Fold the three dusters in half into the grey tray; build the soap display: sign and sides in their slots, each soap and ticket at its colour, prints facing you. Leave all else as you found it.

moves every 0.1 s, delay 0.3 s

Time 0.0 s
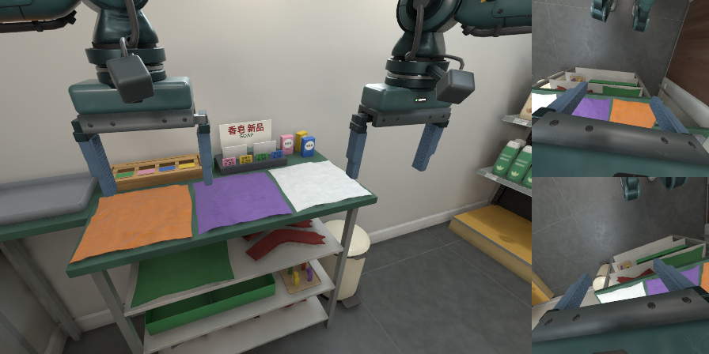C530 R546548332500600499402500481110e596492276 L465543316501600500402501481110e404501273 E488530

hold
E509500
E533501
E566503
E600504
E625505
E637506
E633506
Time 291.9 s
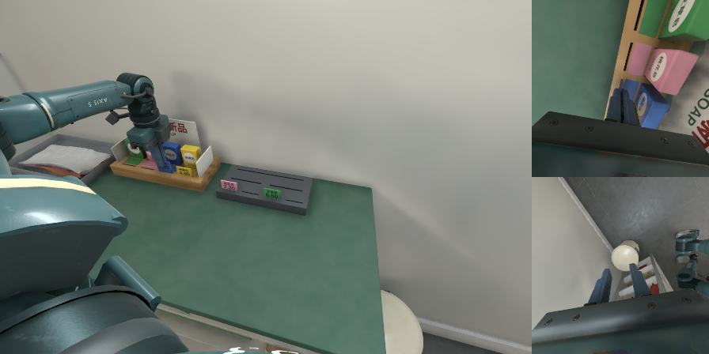C540 R612579270517598511438519424032e623544195 L426606390501600501528499596003e398542320 E536540

L500502500
L500503500
hold
L500502500
L500502500
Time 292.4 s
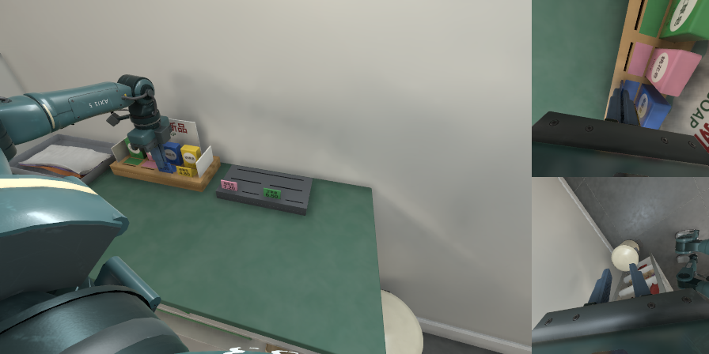C540 R612579270517598511438519424032e623544195 L426607390501600501528499596003e398542320 E536540

L500503500
L500503500
L500502500
L500501500
hold
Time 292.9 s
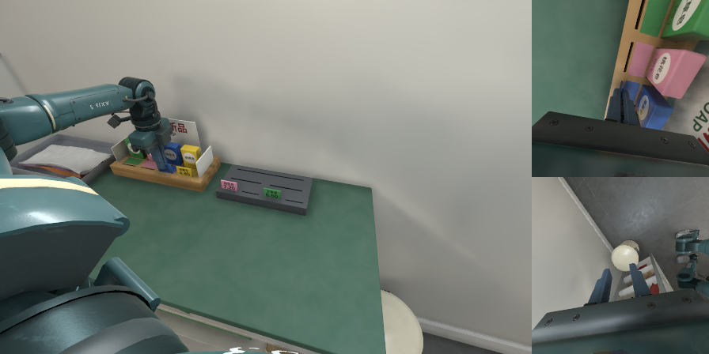C540 R612579270517598511438519424032e623544195 L426608390501600501528499596003e398542320 E536540

hold
L500501500500500500510
L500501500500500500507
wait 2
L500500500500500500507
hold
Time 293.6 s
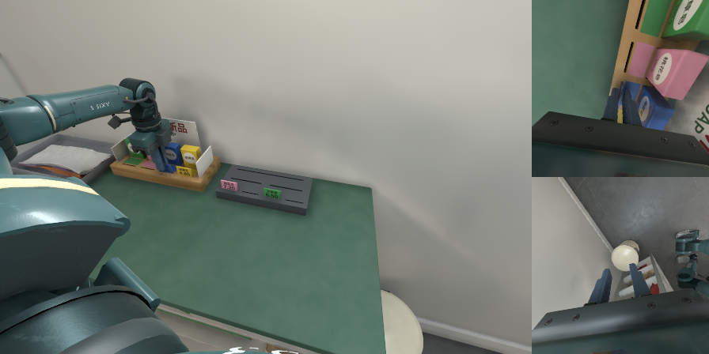C540 R612579270517598511438519424032e623544195 L426609390501600501528499596009e398542320 E536540

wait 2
L500497500
L500492500
L500488500
L500487500500500500503
L500490500
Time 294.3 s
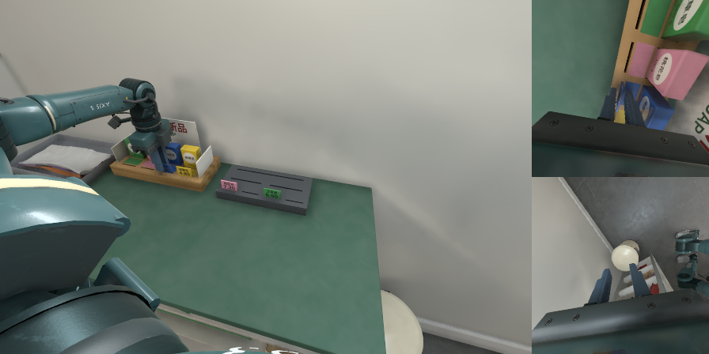C540 R612579270517598511438519424032e623544195 L426608390501600501528499596016e398542320 E536540

L500495500
hold
hold
hold
hold
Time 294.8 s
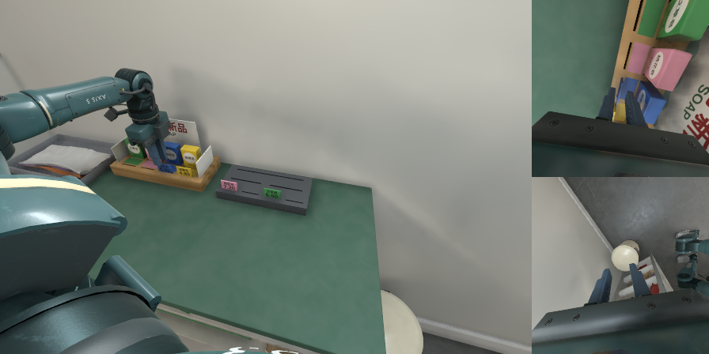C540 R612579270517598511438519424032e623544195 L426603390501600501528499596019e398542319 E536540

L506487495
L513476489
L523480486
L532493486
L537500486499501500500
L538501486
L537500485499500501500
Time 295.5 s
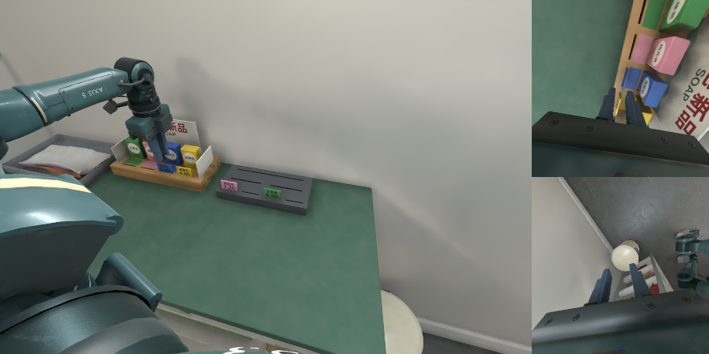C540 R612579270517598511438519424032e623544195 L431596386501600501528499596019e397541318 E536540

L537500486
L534502489
L532504492
L531505494
L531506494
